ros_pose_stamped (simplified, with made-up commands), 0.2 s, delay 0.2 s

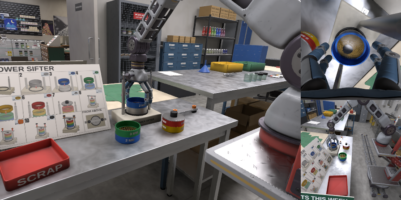R 871 66 107, 0 0 -100, 88 47 0, 107, tips 18 -62 146, 18 61 147, -18 62 147, -18 -62 147. Base. Camera 115 541 382, 77 -57 -29, -58 -81 6
pose: {position: {x: 0.8713, y: 0.0657, z: 0.1074}, orientation: {x: -0.516, y: -0.856, z: 0.001, w: 0.002}}
gripper: {position: 0.1071}
thumb: {thumb_x: 0.0185, thumb_y: -0.0617, thumb_z: 0.1465}
index: {index_x: 0.0184, index_y: 0.0614, index_z: 0.1471}
middle: {middle_x: -0.0184, middle_y: 0.0620, middle_z: 0.1471}
ring: {ring_x: -0.0184, ring_y: -0.0618, ring_z: 0.1466}
base: {forward: 0.0000, left: 0.0000, turn_left: 0.000}

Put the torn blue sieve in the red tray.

pose: {position: {x: 0.8714, y: 0.0657, z: 0.0984}, orientation: {x: -0.516, y: -0.856, z: 0.000, w: 0.000}}
gripper: {position: 0.1060}
thumb: {thumb_x: 0.0185, thumb_y: -0.0588, thumb_z: 0.1465}
index: {index_x: 0.0184, index_y: 0.0605, index_z: 0.1466}
middle: {middle_x: -0.0184, middle_y: 0.0612, middle_z: 0.1465}
ring: {ring_x: -0.0184, ring_y: -0.0600, ring_z: 0.1466}
base: {forward: 0.0000, left: -0.0002, turn_left: 0.000}
